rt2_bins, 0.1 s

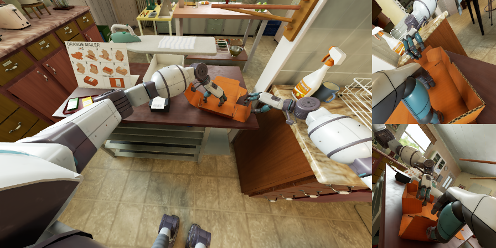R 788 -182 69, 21 48 -85, 37 77 52, 39, tips 22 28 153, 30 86 155, 6 87 154. L 805 34 23, 18 -2 -98, -2 100 -2, 75, tips 20 -8 153, 29 -102 154, 6 -105 154. Base. Head 18 55. Camera 173 22 625, 55 18 -82, 31 -95 0

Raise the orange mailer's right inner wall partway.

0 128 127 127 125 127 130 171 128 128 128 128 128 128 128 128 128 128 128 128 128 128 128 99 128 128 128 128 128 128 128 128 128 128 128 128 128 128
